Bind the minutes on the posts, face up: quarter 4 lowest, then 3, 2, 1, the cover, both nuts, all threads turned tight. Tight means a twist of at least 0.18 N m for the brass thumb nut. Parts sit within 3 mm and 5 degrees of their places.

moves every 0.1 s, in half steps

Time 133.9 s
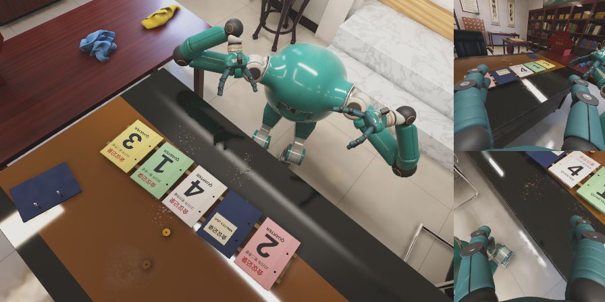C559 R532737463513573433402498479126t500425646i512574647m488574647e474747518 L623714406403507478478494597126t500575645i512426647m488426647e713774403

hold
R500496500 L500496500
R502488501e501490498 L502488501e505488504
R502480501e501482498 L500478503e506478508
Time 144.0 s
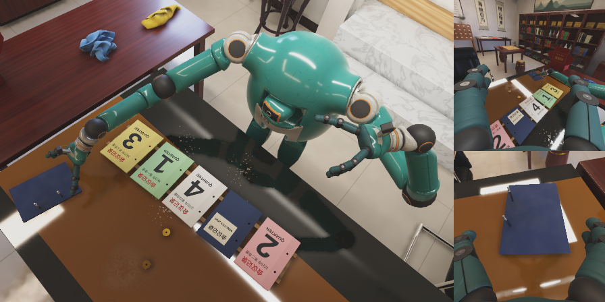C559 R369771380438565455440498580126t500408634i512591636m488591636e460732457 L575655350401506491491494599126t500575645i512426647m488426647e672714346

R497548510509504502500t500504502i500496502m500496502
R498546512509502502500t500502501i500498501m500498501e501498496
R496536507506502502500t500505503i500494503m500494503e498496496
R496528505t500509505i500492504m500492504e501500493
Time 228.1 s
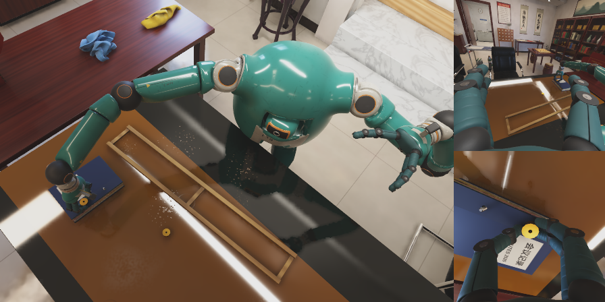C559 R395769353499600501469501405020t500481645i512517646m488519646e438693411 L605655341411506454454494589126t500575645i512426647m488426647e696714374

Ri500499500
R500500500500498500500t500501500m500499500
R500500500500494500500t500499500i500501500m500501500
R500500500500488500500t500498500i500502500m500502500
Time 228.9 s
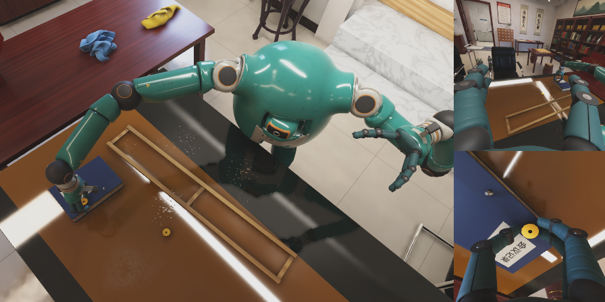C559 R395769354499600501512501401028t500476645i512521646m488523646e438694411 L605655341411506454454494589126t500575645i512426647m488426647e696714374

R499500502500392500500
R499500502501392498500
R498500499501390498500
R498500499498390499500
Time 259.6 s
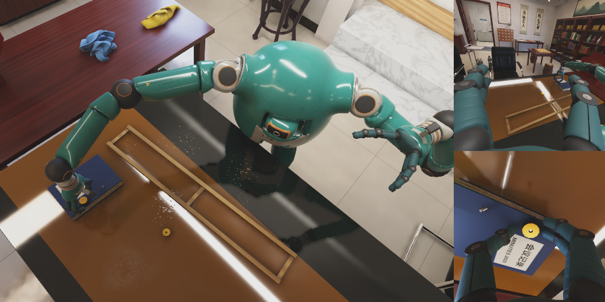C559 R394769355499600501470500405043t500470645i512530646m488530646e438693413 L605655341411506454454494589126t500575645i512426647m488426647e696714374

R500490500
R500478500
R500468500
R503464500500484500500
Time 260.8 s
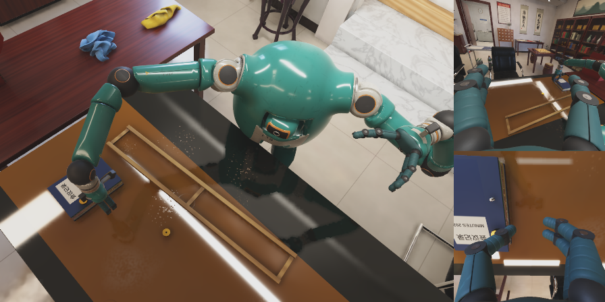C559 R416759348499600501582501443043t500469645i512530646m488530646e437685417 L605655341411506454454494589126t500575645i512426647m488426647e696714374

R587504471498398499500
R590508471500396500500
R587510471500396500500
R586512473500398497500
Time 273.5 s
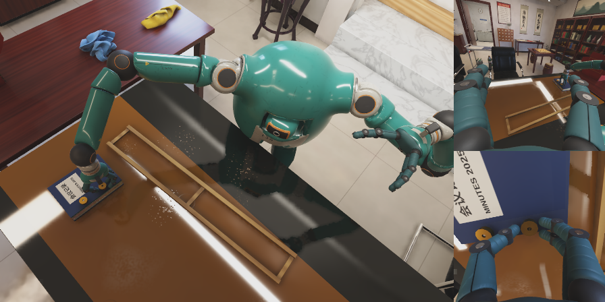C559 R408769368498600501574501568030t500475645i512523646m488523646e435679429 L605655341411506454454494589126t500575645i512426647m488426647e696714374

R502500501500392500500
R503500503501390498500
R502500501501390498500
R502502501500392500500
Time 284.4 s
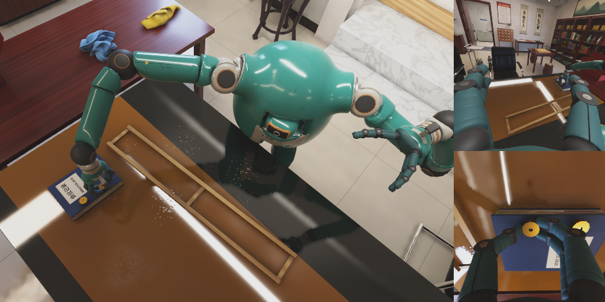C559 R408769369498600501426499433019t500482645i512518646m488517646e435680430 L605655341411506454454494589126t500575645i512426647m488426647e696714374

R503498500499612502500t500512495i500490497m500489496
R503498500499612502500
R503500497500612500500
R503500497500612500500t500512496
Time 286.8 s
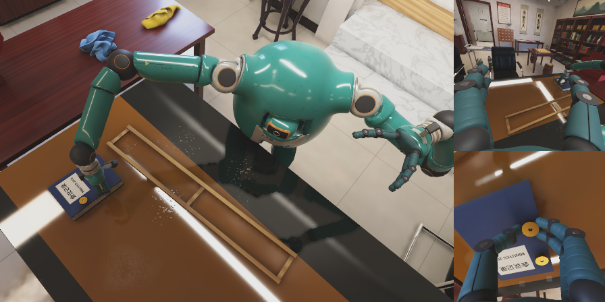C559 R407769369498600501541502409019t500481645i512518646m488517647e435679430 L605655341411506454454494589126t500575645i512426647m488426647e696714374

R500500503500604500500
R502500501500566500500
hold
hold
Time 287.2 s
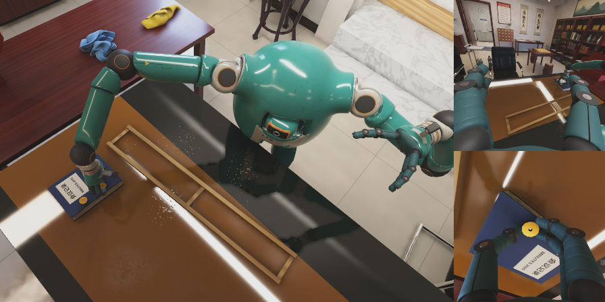C559 R407769369498600501492501400019t500481645i512518646m488517647e435679430 L605655341411506454454494589126t500575645i512426647m488426647e696714374

hold
R500500500500498500500t500505498i500497499m500496499
R500500500500496500500t500499500i500499500m500499500
R500500500500488500500t500498500i500501500m500502500
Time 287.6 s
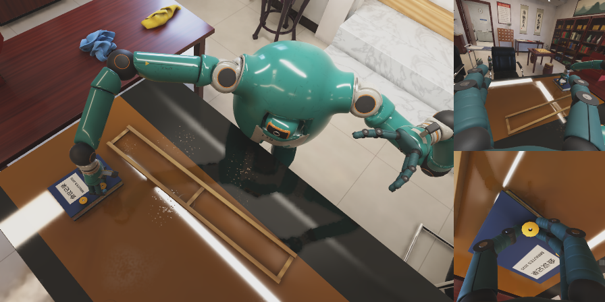C559 R407769369498600501495501400021t500480645i512519646m488517647e435679430 L605655341411506454454494589126t500575645i512426647m488426647e696714374

R500500500500474500500t500498500i500503500m500503500
R500500500500440500500t500497500i500504500m500504500
R500500500500408500500t500497500m500504500e501494496
R498500499500396500500
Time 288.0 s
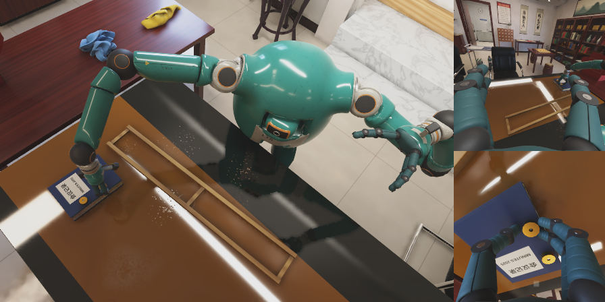C559 R407769369498600501545502411028t500477646i512522646m488521647e435679430 L605655341411506454454494589126t500575645i512426647m488426647e696714374

R500500497501392498500m500503500
R501502498501390498500t500499500m500502500
R500500497500390500500
R501500498500390500500
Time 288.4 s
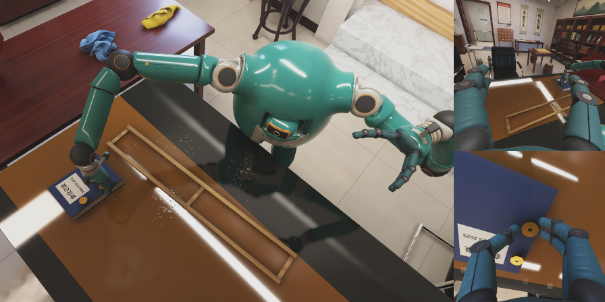C559 R407769368498600500596502472030t500476646i512523647m488523647e435679429 L605655341411506454454494589126t500575645i512426647m488426647e696714374

R501500498501392498500
R501500498501392498500
R503500500500392500500i500501500
R503500500500390500500
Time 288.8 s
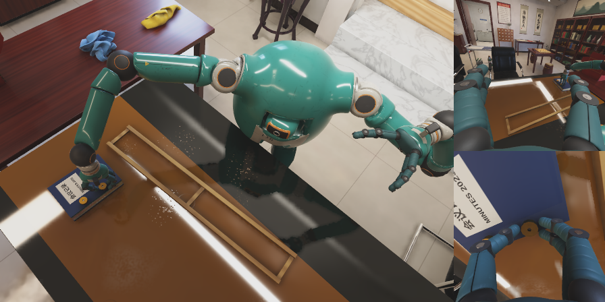C559 R407769368498600501586501551030t500476646i512523647m488523647e435680429 L605655341411506454454494589126t500575645i512426647m488426647e696714374

R503500500500390500500
R503500500500390500500
R503500503500392500500
R503500503501392498500
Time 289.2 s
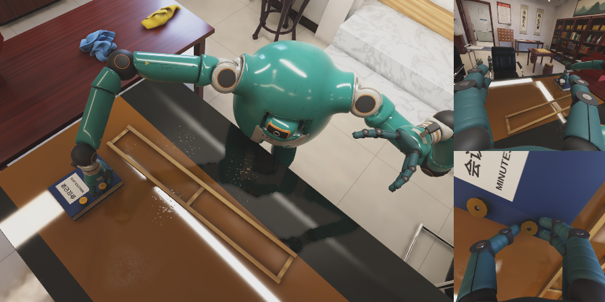C559 R408769368498600500521500598031t500476646i512524647m488523647e435680430 L605655341411506454454494589126t500575645i512426647m488426647e696714374

R502500501501392498500
R502500501500390500500e502494501
R502500501500388500500
R500500503500390500500
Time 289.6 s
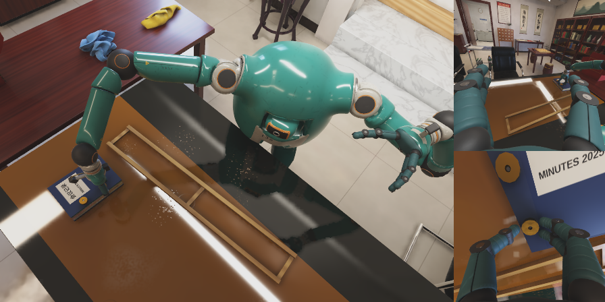C559 R408769368498600501442498582031t500476646i512524647m488523647e435679430 L605655341411506454454494589126t500575645i512426647m488426647e696714374

R497500503500392500500
R497500503501392498500
R499500502501392498500
R499500502500390500500
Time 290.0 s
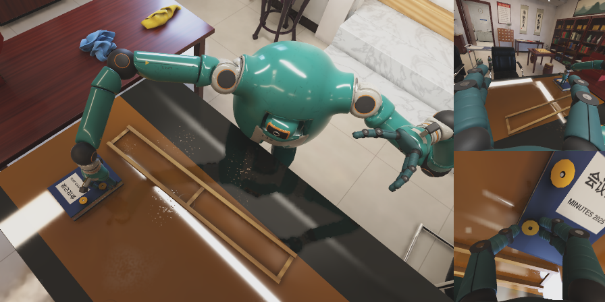C559 R408769369498600501401498514031t500476646i512524647m488523647e435679431 L605655341411506454454494589126t500575645i512426647m488426647e696714374

R500500500500390500500
R499500502501390498500
R497502500501390498500
R498500499500392500500e501494496
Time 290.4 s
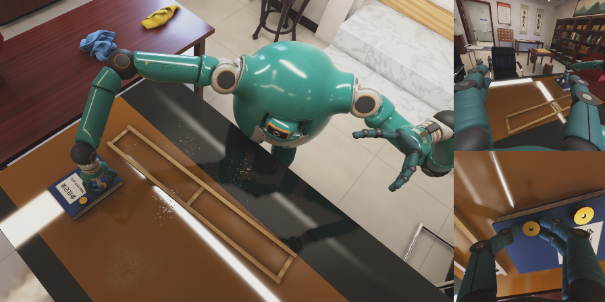C559 R408769369498600501422499437031t500476646i512524647m488523647e435680431 L605655341411506454454494589126t500575645i512426647m488426647e696714374

R498500499500398500500
R498500499500436500500
hold
R500500500500496500500
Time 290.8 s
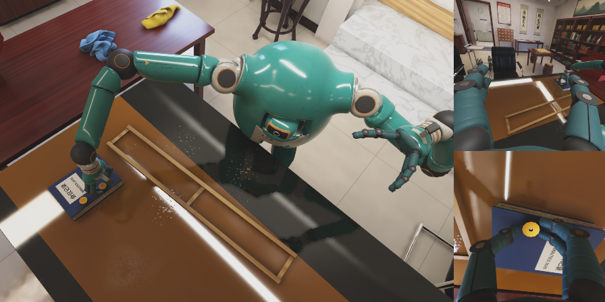C559 R407769369498600500452499412031t500476645i512524646m488523647e435679430 L605655341411506454454494589126t500575645i512426647m488426647e696714374

hold
hold
Rt500504500i500496500m500496500
Rt500505500i500495500m500495500
Rt500505500m500495500
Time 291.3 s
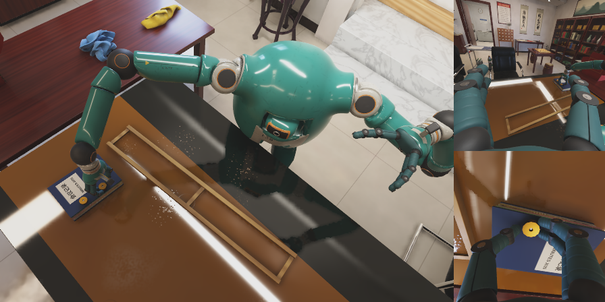C559 R407769369498600500452499412025t500478645i512521647m488521647e435679430 L605655341411506454454494589126t500575645i512426647m488426647e696714374

Rt500504500i500498500m500495500
Rt500506497i500494498m500495498
Rt500513494i500489496m500491496
R502500501500508500500t500511495
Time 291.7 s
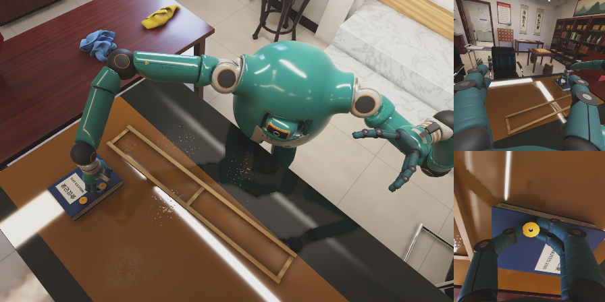C559 R407769369498600500451499413018t500483644i512519646m488517646e435679430 L605655341411506454454494589126t500575645i512426647m488426647e696714374

R502498501500546500500t500513495i500488496m500490496
R502498501500588500500t500515494i500486496m500488496
R503498500500608500500t500516493i500485495m500486495
R503498500500612500500t500516493i500485495
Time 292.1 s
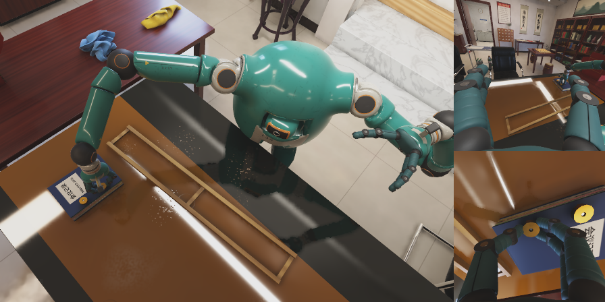C559 R408769369498600501409498459017t500484644i512519646m488516646e435679430 L605655341411506454454494589126t500575645i512426647m488426647e696714374

R503498500500610500500t500517493i500484495m500486495
R503498500499610502500i500485495m500487495
R501498498500612503500
R501498498500612500500t500515494i500486495m500488496
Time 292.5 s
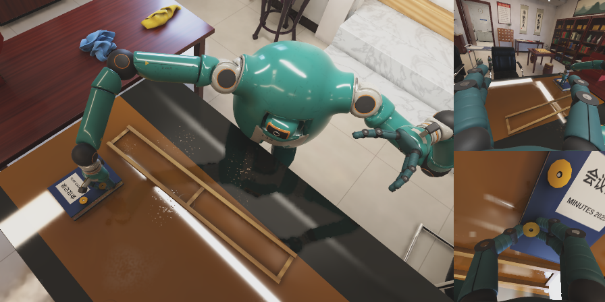C559 R408769368497600501409497541016t500484644i512519646m488516646e435679430 L605655341411506454454494589126t500575645i512426647m488426647e696714374

R501498498500612500500
R501498498500612500500t500514494i500487495m500489496
R500498497499612502500m500490496
R500498497499610502500t500513495i500488496
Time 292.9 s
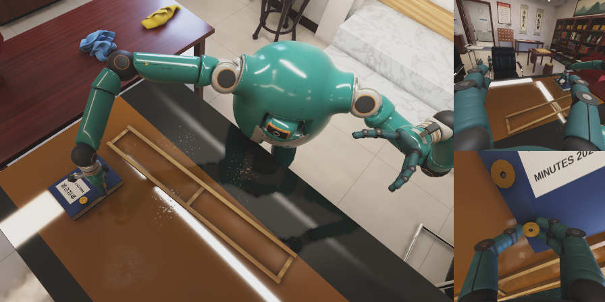C559 R408769368498600501469498595017t500483644i512519646m488516646e435680430 L605655341411506454454494589126t500575645i512426647m488426647e696714374

R500498497499612502500
R498498499500612500500
R498498499500610500500t500512495i500489496m500491497
R498498499499612502500e501494493
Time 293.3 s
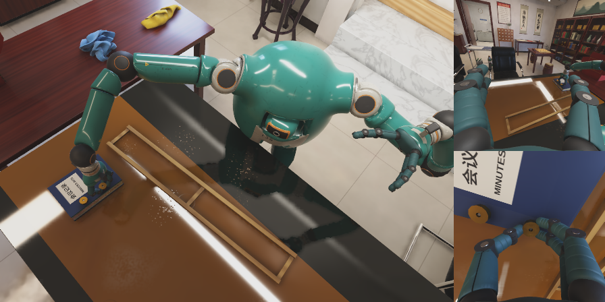C559 R407769368498600501550500587017t500483645i512519646m488516646e435680429 L605655341411506454454494589126t500575645i512426647m488426647e696714374

R498498499499612502500
R498498499499612502500
R499498502500612500500
R499498502499610502500
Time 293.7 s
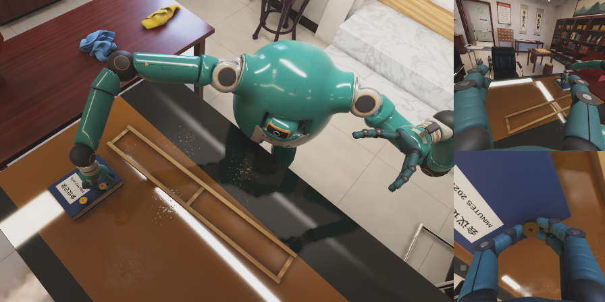C559 R407769368498600501598502521017t500483645i512519646m488516646e435680429 L605655341411506454454494589126t500575645i512426647m488426647e696714374

R499498502499612502500
R499498502499612502500
R499498502500612500500
R500498503500612500500
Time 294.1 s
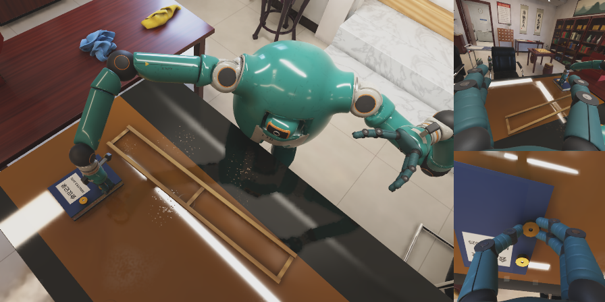C559 R407769368498600501581502442017t500483645i512518646m488516646e435679429 L605655341411506454454494589126t500575645i512426647m488426647e696714374

R500498503499612502500
R500498503499612502500
R500498503499610502500
R500498503499604502500
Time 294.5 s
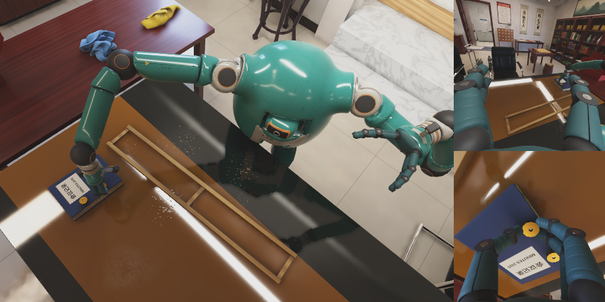C559 R407769369498600501512501401017t500483645i512518646m488516646e435679430 L605655341411506454454494589126t500575645i512426647m488426647e696714374

R500498503500566500500
hold
hold
hold
Rt500506498i500495499m500495499
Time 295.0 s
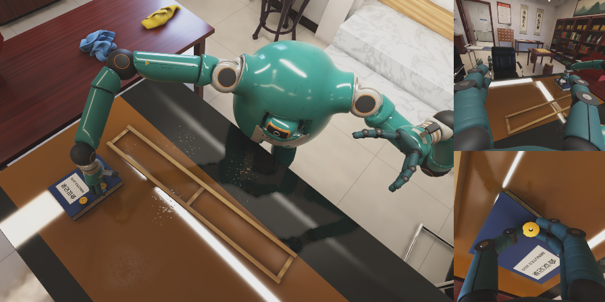C559 R407769369498600501493500400017t500483645i512518646m488516646e435679430 L605655341411506454454494589126t500575645i512426647m488426647e696714374

R499498502500496500500t500499500i500499500m500499500
R499498502500488500500t500498500i500501500m500502500
R500498500502474501500t500497500i500502500m500503500
R500500500502442501500t500497500i500503500m500504500
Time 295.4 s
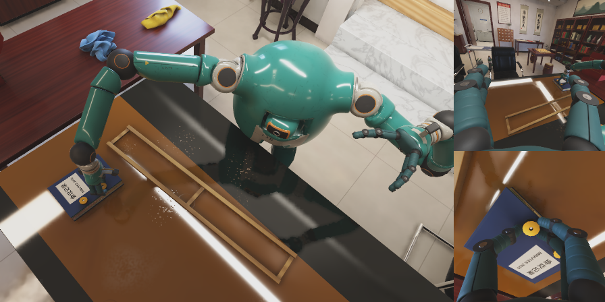C559 R407769369497600501508501400023t500480645i512522647m488519647e435679430 L605655341411506454454494589126t500575645i512426647m488426647e696714374

R498500499500410500500t500497500
R500500497501396498500
R501500496501394498500e502496494
R500500497501394498500t500498500m500502500
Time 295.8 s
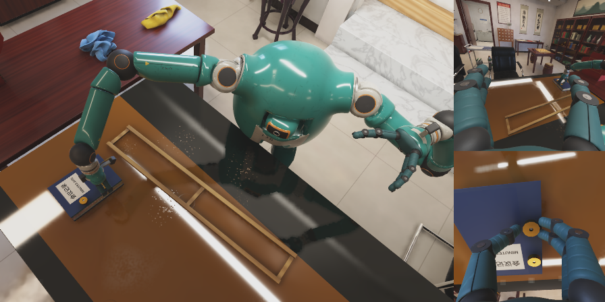C559 R407769368498600501575502434027t500478645i512523647m488521647e435679429 L605655341411507454454494589126t500575645i512426647m488426647e696714374

R500500497501392498500
R500500500500392500500
R501500498500392500500
R501500498500394500500
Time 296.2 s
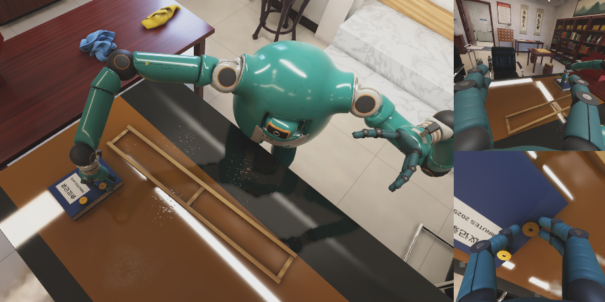C559 R407769368498600501600502509029t500476645i512523647m488523647e435679429 L605655341411506454454494589126t500575645i512426647m488426647e696714374

R501502498501394498500
R501500498501394498500t500499501
R503500500500392500500
R503500500500392500500t500499500
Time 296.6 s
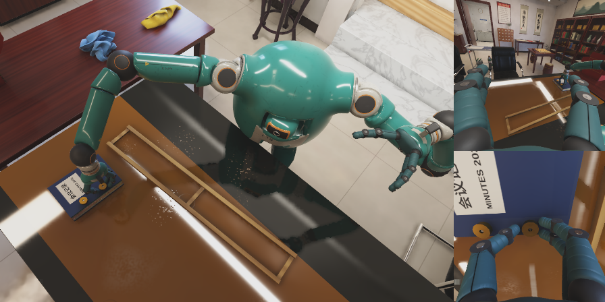C559 R407769368498600500563501578030t500475646i512523647m488523647e435680429 L605655341411506454454494589126t500575645i512426647m488426647e696714374

R503500500501394498500
R503500500501392498500
R502500501500392500500
R502500501500392500500
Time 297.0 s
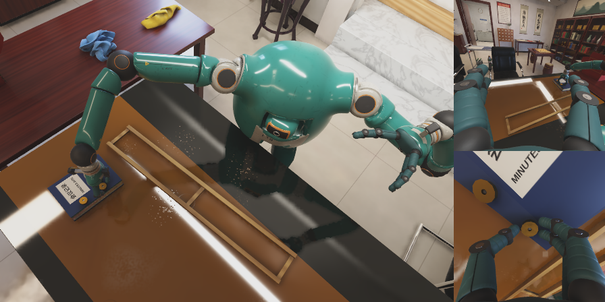C559 R408769368498600501487499599031t500475645i512523647m488523647e435680430 L605655341411506454454494589126t500575645i512426647m488426647e696714374

R502500501500394500500
R502500501501394498500
R500500503501392498500e501494496
R500500503500394500500
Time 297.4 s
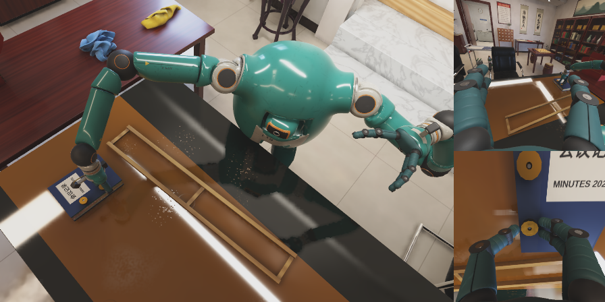C559 R408769369498600501420498560030t500475645i512523647m488523647e435680430 L605655341411506454454494589126t500575645i512426647m488426647e696714374

R500498500500394500500i500501500
R500500503501392498500
R499502502501392498500
R497500503500394500500
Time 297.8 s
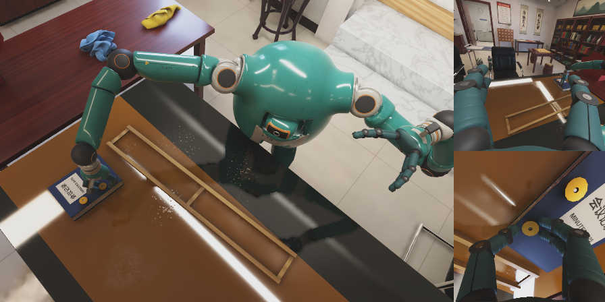C559 R408769369498600501401498484031t500475645i512524647m488523647e435679430 L605655341411506454454494589126t500575645i512426647m488426647e696714374

R499500502500402500500
R500500500501436498500
R500500500501476498500
hold
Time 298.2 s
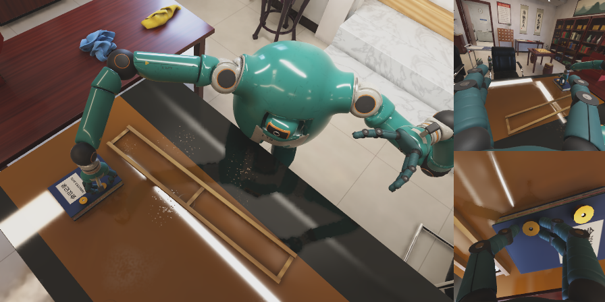C559 R408769369498600501415499448031t500475645i512524647m488523647e435680430 L605655341411506454454494589126t500575645i512426647m488426647e696714374

hold
Rt500504500i500496500m500496500
Rt500510500i500495500m500495500
Rt500504500i500495500m500495500
Rt500505500i500498500m500495500
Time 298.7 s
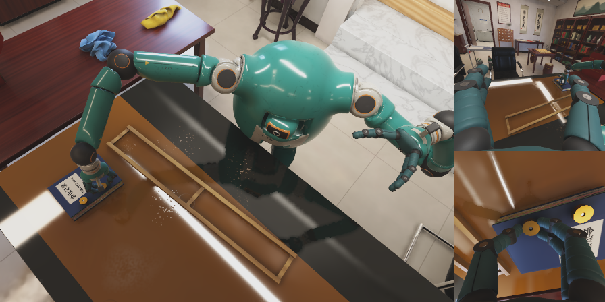C559 R408769369498600501414499448021t500481645i512521647m488519647e435680430 L605655341411506454454494589126t500575645i512426647m488426647e696714374

Rt500501500m500499500
Rt500510497i500492498m500494498
Rt500518492i500485495m500487495
Rt500523488i500481492m500482492
R500500500500508500500t500521489m500484493
R501500498499546502500t500522490i500481493m500484494
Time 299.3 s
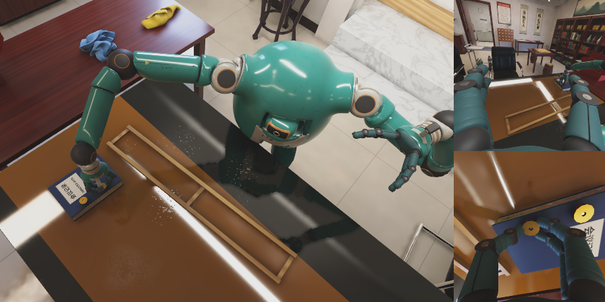C559 R408769369498600501413499450016t500484644i512519646m488516646e435680430 L605655341411506454454494589126t500575645i512426647m488426647e696714374

R501500498499586502500i500480493m500484494
R503500497500604500500
R503500497500610500500
R501500496499610502500
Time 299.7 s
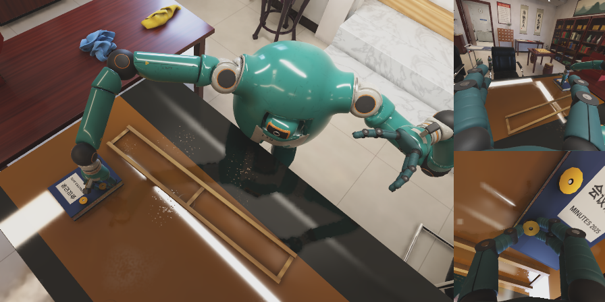C559 R408769369498600501402498520016t500484645i512519646m488515646e435680430 L605655341411506454454494589126t500575645i512426647m488426647e696714374

R501500496499608502500
R500500497499610502500
R498500496500612500500
R498500496500610500500t500521490i500481493m500485494
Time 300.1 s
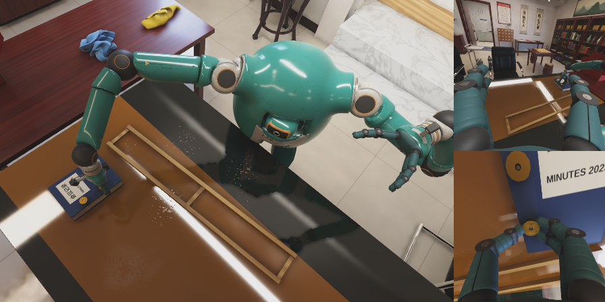C559 R408769368498600501448498586016t500484645i512519647m488515646e435680430 L605655341411506454454494589126t500575645i512426647m488426647e696714374

R498498496499610502500e502492494
R497498497499610502500
R497500497499610502500
R496500499499610502500t500520491i500482493
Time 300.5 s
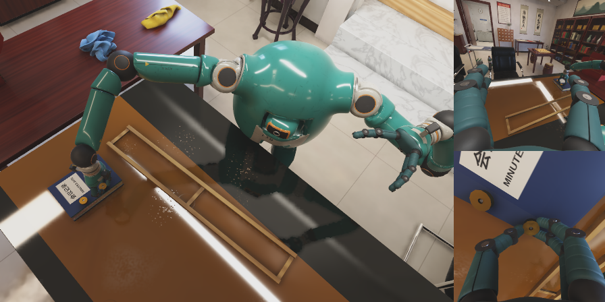C559 R408769367498600501528500596016t500484645i512519647m488516646e435679429 L605655341411506454454494589126t500575645i512426647m488426647e696714374

R496498499500610500500
R497498500500610500500m500486495
R497500500499608502500
R496498502499610502500
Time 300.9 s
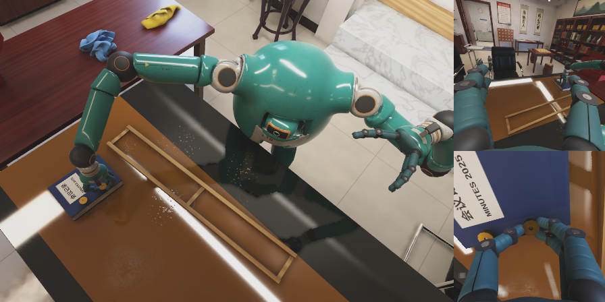C559 R407769367498600501589502545016t500484645i512519647m488516646e435680429 L605655341411506454454494589126t500575645i512426647m488426647e696714374

R497498503499610502500
R497500503499610502500
R499498504500610500500
R500498506500612500500
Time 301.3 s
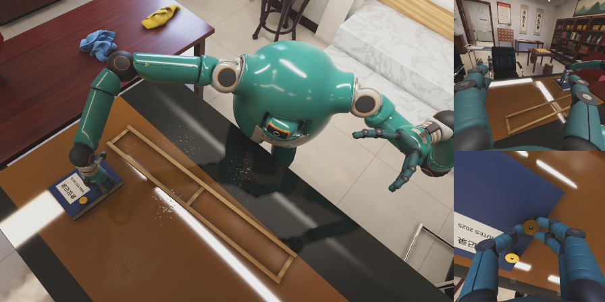C559 R406769368498600501594502466015t500484645i512519647m488514646e435680429 L605655341411506454454494589126t500575645i512426647m488426647e696714374

R502498504499604502500t500519491m500490496
R502498504500566500500
R502498501500524500500t500518492m500494497
hold
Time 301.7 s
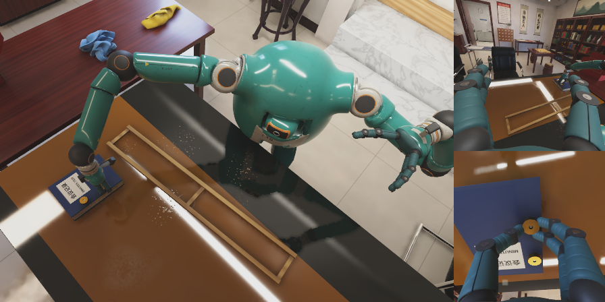C559 R406769368498600501566502425014t500484645i512519647m488512645e435680429 L605655341411506454454494589126t500575645i512426647m488426647e696714374

Ri500483494
Rt500513494i500487495m500495498
Rt500505499i500495499m500498500
Rt500499500i500501500m500501500
R502498501t500498500i500502500m500502500
Rt500497500i500503500m500503500
Rt500497500i500504500m500504500
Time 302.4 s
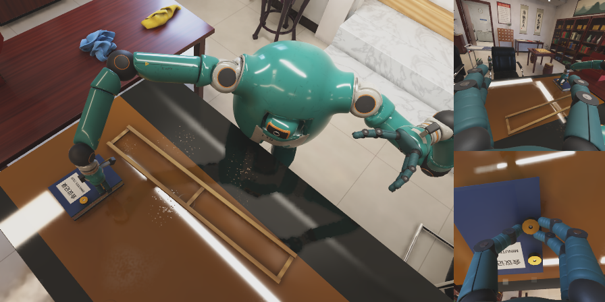C559 R406769368498600501566502425020t500481645i512522647m488514645e435679429 L605655341411506454454494589126t500575645i512426647m488426647e696714374

Rt500491500i500507500m500512501
Ri500504500m500514501
hold
Rm500504500
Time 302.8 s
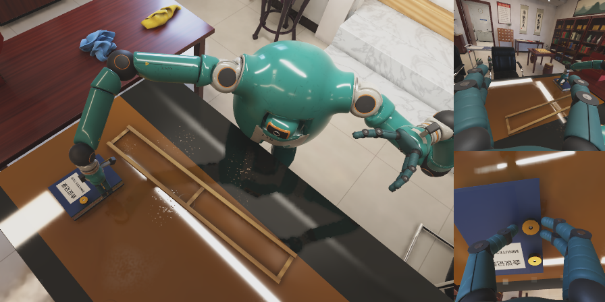C559 R407769368498600501566502425037t500472645i512527647m488527646e435679429 L605655341411506454454494589126t500575645i512426647m488426647e696714374

R500498500500498500500
R500492500500482500500m500499500
R500484497500464500500
R497476495500456500500
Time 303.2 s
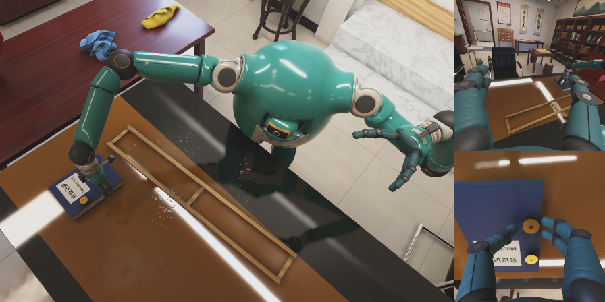C559 R407767368498600501575502434038t500472645i512527647m488527646e435679430 L605655341411506454454494589126t500575645i512426647m488426647e696714374

R489474488500456500500
R473480470500456500500
R457488451500456500500e501530446
R449498442500456500500
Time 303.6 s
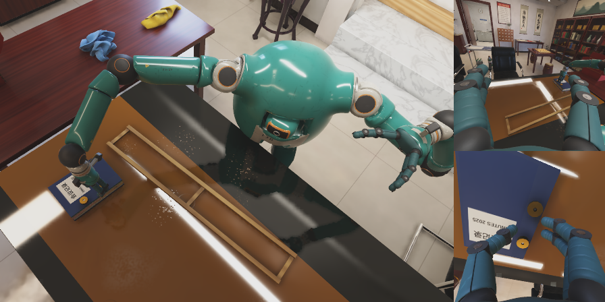C559 R401763362498600501593502463038t500472645i512527647m488527646e436682424 L605655341411506454454494589126t500575645i512426647m488426647e696714374

R451504443500454500500
R467516462502454501500
R484524482502456501500
R494524495500456503500
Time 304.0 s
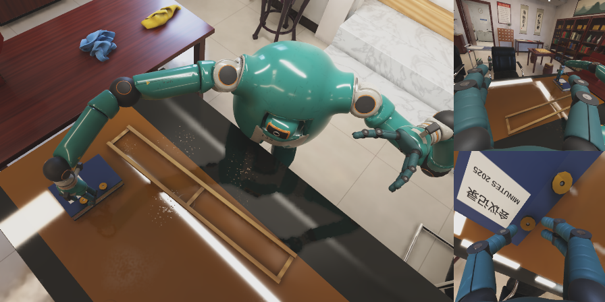C559 R394766354499600501600501496038t500472645i512527647m488527646e438691411 L605655341411506454454494589126t500575645i512426647m488426647e696714374

R497520500499458502500
R497512500500474500500
R499504502500492500500
R500500500
